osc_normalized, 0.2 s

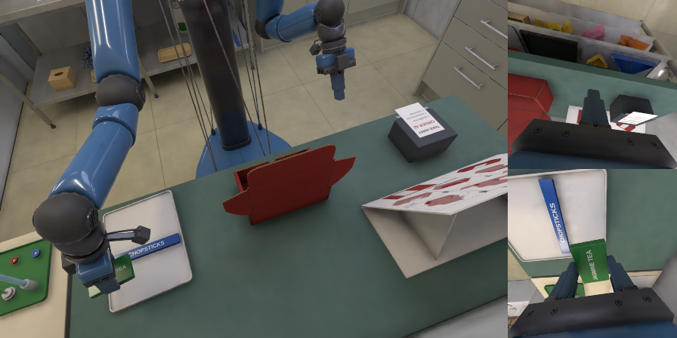R 684 -411 947, 4 -24 -97, 99 14 0, 54. L 392 271 927, 50 0 -86, -1 100 0, 0. Base. Camera 931 -118 1514, -55 10 -83, 32 94 -10

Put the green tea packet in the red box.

[0.001, 0.000, 0.120, 0.000, 0.000, 0.000, -0.08, -0.001, 0.001, 0.115, 0.000, 0.000, 0.000, 1.00, 0.000, 0.000, 0.000]
